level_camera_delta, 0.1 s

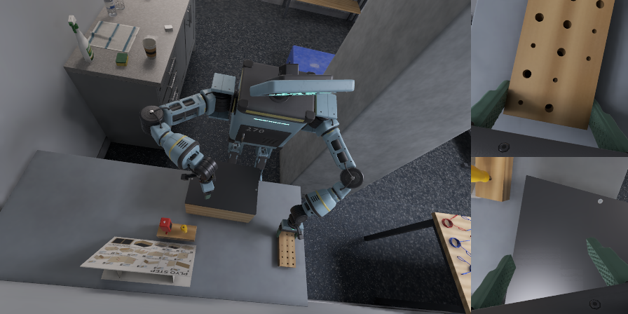R 7 1001 381, 0 100 1, -35 -1 94, 90. L 491 1277 221, -2 93 -36, -100 1 8, 90. Base. Camera 2058, 13 87 48, 99 -15 0

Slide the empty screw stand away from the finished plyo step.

R500500500500500500501 L507498461499500500495 B500500500
